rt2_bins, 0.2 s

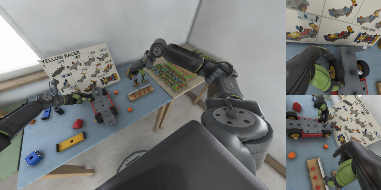R 479 -239 184, 1 1 -100, 71 71 1, 39, tips 15 10 125, 15 83 126, 6 44 74, -10 40 66, -21 39 60. L 616 62 53, -28 -83 -48, -85 -2 52, 51, tips 15 -12 125, 23 -77 126, 6 -79 125, -10 -43 56, -22 -41 51. Base. Camera 88 -41 583, 53 -33 -78, -53 -85 0

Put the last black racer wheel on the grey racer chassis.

0 128 128 128 128 128 128 151 128 128 128 128 128 128 128 128 128 128 128 128 128 128 128 128 127 128 128 128 128 159 128 128 128 128 128 128 128 128 128 128 128 128 128 128 128 128 128 128
